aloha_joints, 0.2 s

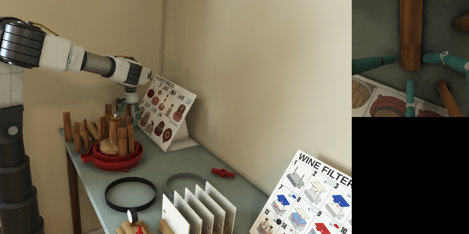R joints 71 4 -90 45 -103 76 156, 617 59 19, -1 0 -100, 39 92 0, 49, tips 0 -31 200, 27 15 200, -26 15 199. Torso joints 491. Base. Camera -320 -1073 674, 70 61 -37, 67 -74 6
[1.241, 0.070, -1.563, 0.786, -1.800, 1.332, 2.718, 0.28, 0.000, -0.031, 0.200, 0.027, 0.015, 0.200, -0.026, 0.015, 0.199, 0.491, 0.000, 0.000, 0.000]

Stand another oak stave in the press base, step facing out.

[1.232, 0.064, -1.565, 0.772, -1.804, 1.321, 2.712, 0.28, 0.000, -0.031, 0.200, 0.027, 0.016, 0.200, -0.026, 0.015, 0.199, 0.491, 0.000, 0.000, 0.000]
